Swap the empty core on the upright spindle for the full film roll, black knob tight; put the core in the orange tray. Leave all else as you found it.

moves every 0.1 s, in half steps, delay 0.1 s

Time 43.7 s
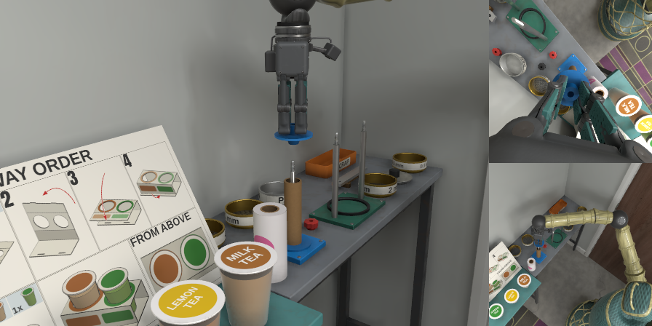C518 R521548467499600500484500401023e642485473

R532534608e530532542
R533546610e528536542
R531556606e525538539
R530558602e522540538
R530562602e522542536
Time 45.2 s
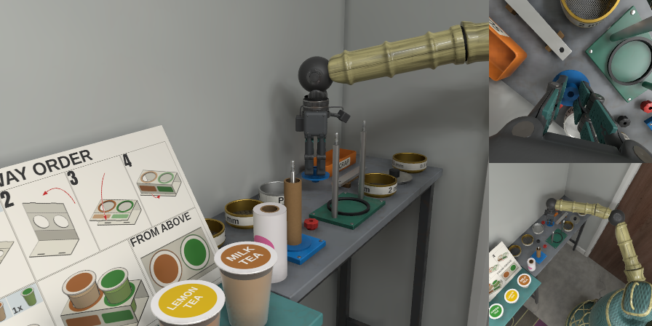C518 R542597537499600500484500401023e655518499

R499526498
R499510498
hold
hold
R499502498500500500527
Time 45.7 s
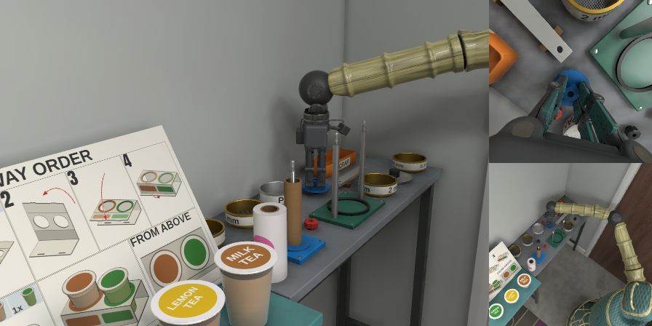C518 R542603537499600501484500401023e655520500

hold
hold
hold
R499490498
R499470498
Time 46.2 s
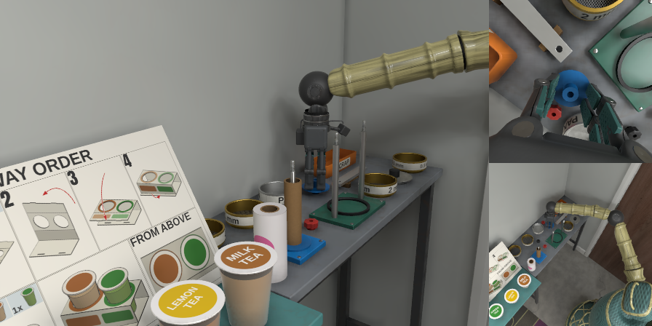C518 R542603537499600500484500401050e655521500

R499442498503496501500e508478494
R499412498506486504500e518464490
R498392496511474506500e527452487
R498380490519462509500e540444486
R499378481526452511500e550438484
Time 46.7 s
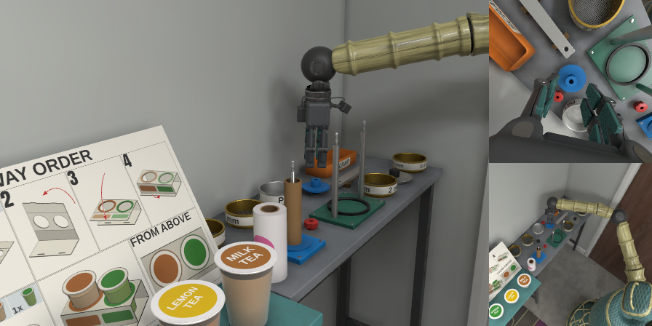C518 R542585537496600505495505400050e659513498

R498380470531446511500e552438480
R497386456534442508500e554440478
R493396438539438505500e553440476
R493410421545438503500e549440473
R494436403547440498500e543446469
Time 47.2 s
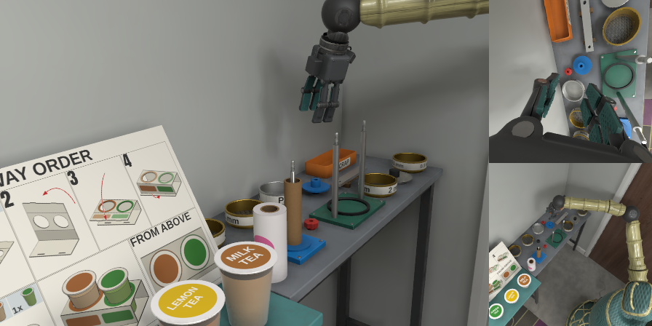C518 R541554527479594528543535417050e673496492

R492462393548440495500e532450467
R490488387551442492500e518452466
R489506385554446488500e502454464
R490524387557450485500e483454459
R489536392558454482500e466456454
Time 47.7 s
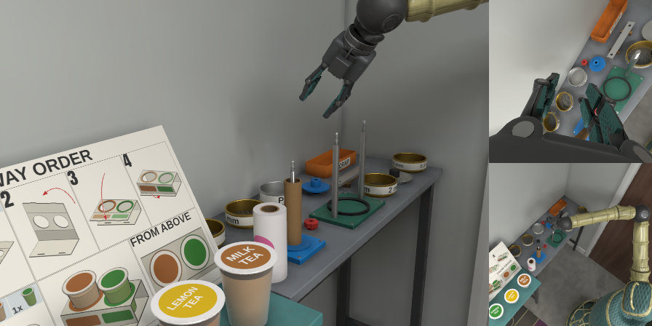C518 R539545497461575553578558476050e680482483

R487548391559456480500e443456446
R486558393560460477500e421460440
R484562398557466476500e402466432
R481570408555474477500e384476425
R477576414552478478500e368488418
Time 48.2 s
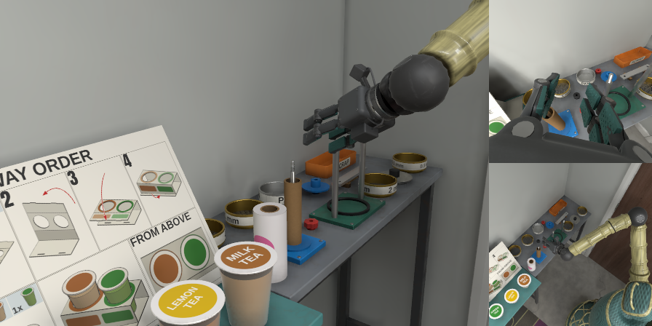C518 R536559468448548570585537538050e662470467

R472576427546482481500e367504421
R470570454537488485500e384518436
R468558485525492487500e413524458
R468536516514496492500e451522486
R472518531506498498500e476520506
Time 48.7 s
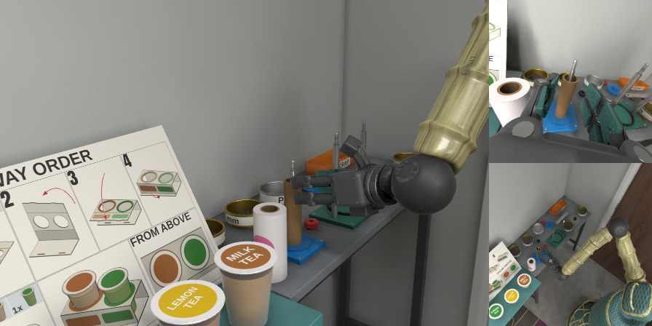C518 R528578453443528577581503558050e630472449

R478510531e492514512
R486506523500500500500e496510510
R493504509
hold
hold
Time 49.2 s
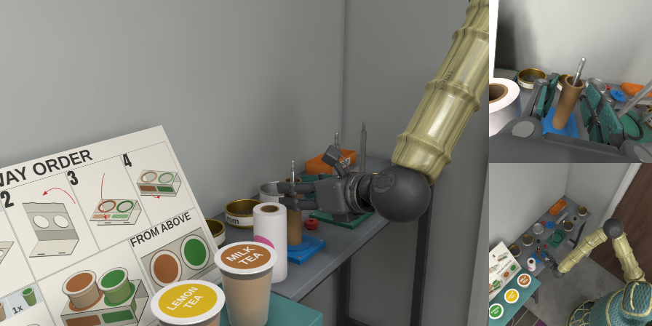C518 R523582459443527578581500559050e627476451

hold
hold
hold
R501498502
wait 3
R499500498500500500479
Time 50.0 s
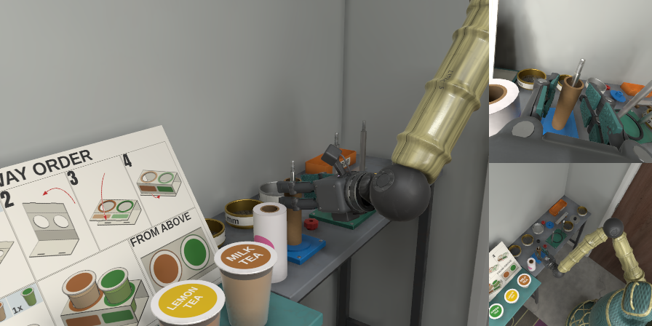C518 R523581460443527578581501559050e627475451

hold
hold
hold
R500492500
R500472500
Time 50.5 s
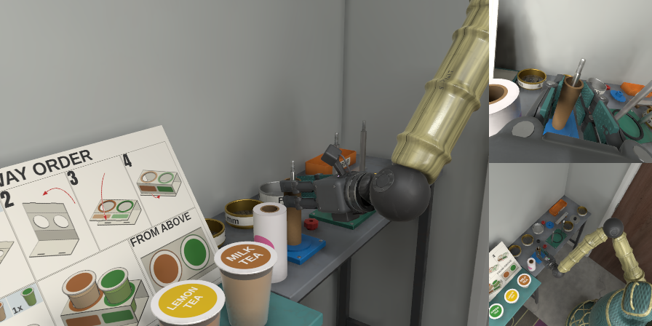C518 R523581459443527578581501559032e627475451

R500444500e536470492
R499412498e556458488
R500390500e568448482
R500380500e572446481
R500380500e570450480
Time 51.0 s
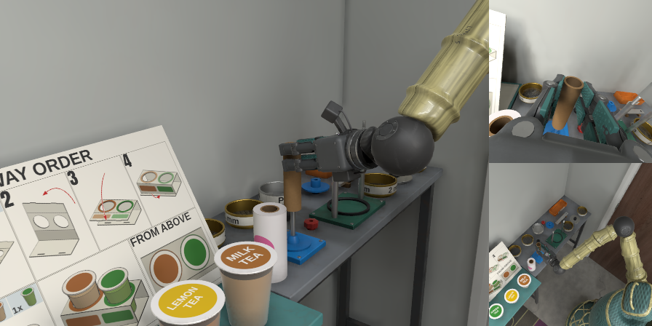C518 R523560459443527578581501559032e638466448

R500388500e565458479
R502404504e557470487
R504436514496500502500
R511466537490502502500
R521492567483504505500e552512552
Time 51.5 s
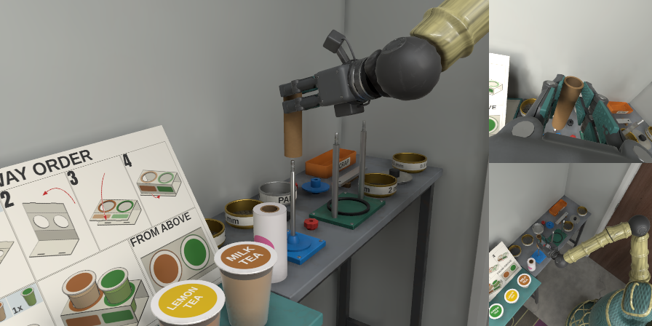C518 R524535462443528577581502559032e655457444

R530510592474504506500e562528576
R537524608468506507500e569538586
R538528612464508506500e569546586
R537532610461512505500e567550583
R537536610458514504500e560554577
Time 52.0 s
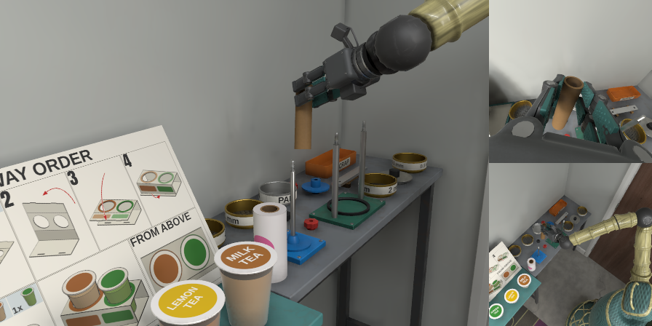C518 R533540489446546570584522550032e671464463

R537538610457516505500e555556570
R537538610455518506500e549558564
R537540608454520504500e540560559
R536542606456522503500e530562557
R536542606455524501500e522566554
